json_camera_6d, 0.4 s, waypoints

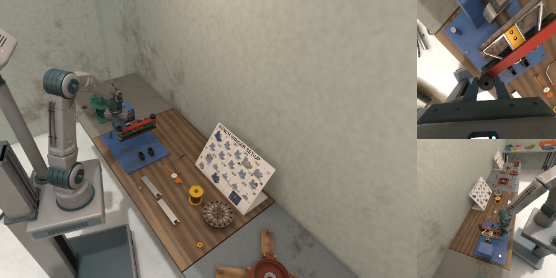R -492 -58 1479, -9 72 68, 99 1 12, 34. Base. Camera 2033, 9 -73 -68
{"arm": {"position": [-0.492, -0.058, 1.479], "rotation": [-0.075, -0.689, 0.721, 0.993, 0.013, 0.115], "gripper": 0.034}, "base": [0.000, 0.000, 0.000]}

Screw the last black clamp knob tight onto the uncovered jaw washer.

{"arm": {"position": [-0.491, -0.058, 1.479], "rotation": [0.702, -0.437, 0.562, 0.706, 0.529, -0.471], "gripper": 0.031}, "base": [0.000, 0.000, 0.000]}
